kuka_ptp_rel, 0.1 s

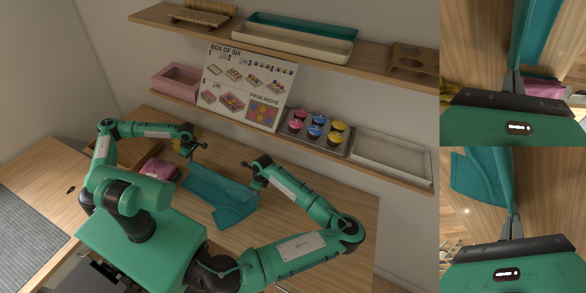R joints 94 46 -99 113 93 -85 -24, 521 -199 141, -5 -1 -100, 100 0 -5, 5. L joints 85 46 -87 112 89 -91 -25, 528 196 142, -5 0 -100, -100 0 5, 3. Torso joints 676. Base. Camera -44 -307 1091, 58 32 -75, 49 -87 0

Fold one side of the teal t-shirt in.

R: PTP_REL {A1 -0.80, A2 -0.59, A3 -0.25, A4 -1.78, A5 -0.21, A6 0.60, A7 -1.17}
R: GRIP(6.6)
L: PTP_REL {A1 -0.06, A2 -0.68, A3 -1.02, A4 -1.78, A5 -0.25, A6 0.94, A7 -1.06}
L: GRIP(1.1)
